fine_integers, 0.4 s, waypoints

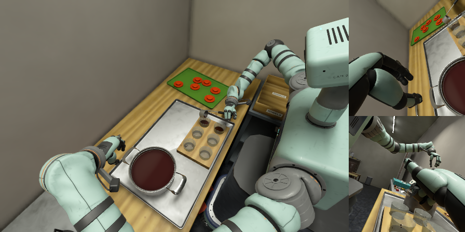R 294 -91 122, -33 70 -63, 26 71 65, 0, tips 54 80 67, 19 38 47, 4 38 45. L 520 357 308, 11 -14 -98, -37 91 -17, 27, tips 12 -19 105, 17 -58 105, 4 -59 105. Base. Camera 238 466 772, 36 -54 -76, -84 -54 -2
29360,-9058,12154,-1652,-25046,-10502,0,5434,7981,6672,1926,3813,4702,437,3755,4460,52046,35736,30838,-5965,29971,-2487,2656,1243,-1948,10477,1749,-5847,10539,360,-5881,10510,0,0,0

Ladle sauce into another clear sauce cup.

30597,-3983,16571,-1919,-22631,-9556,0,5408,7994,6679,1894,4019,4708,436,3938,4415,52049,35745,30837,-5963,29970,-2490,2620,1240,-1958,10477,1679,-5835,10520,362,-5887,10508,4,-4,3
